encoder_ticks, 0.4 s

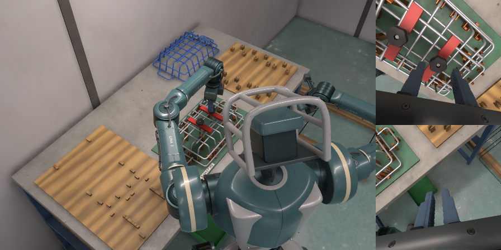R joints 81 78 -79 124 -106 68 -146, 457 -299 184, 48 13 -87, 25 -97 0, 14. L joints 93 3 -94 52 -86 88 -66, 575 17 155, 0 0 -100, 91 -41 0, 44. Torso joints 383. Base. Camera -456 284 1290, 64 -10 -77, -19 -98 -3
2970,2933,1152,3459,837,2817,388,14,3102,2086,975,2639,1073,3052,1296,44,383,0,0,2048

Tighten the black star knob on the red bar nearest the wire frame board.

2970,2932,1152,3459,837,2817,388,14,3085,2088,972,2636,1070,3037,1303,44,383,0,0,2048
